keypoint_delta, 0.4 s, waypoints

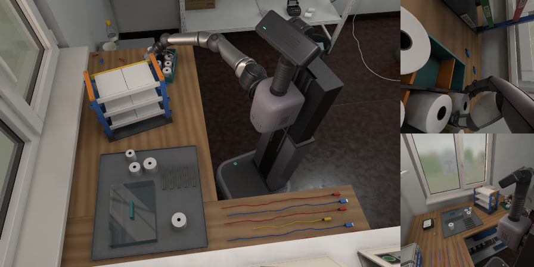R -306 1145 1233, -32 87 38, -76 0 -65, 35, tips 13 15 104, 20 62 105, 5 63 105, -8 35 47. Base. Camera 1207, 0 84 54, 100 0 0

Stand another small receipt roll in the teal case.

R500506500489499490512499510t501517496i499492499m500492498r500499500
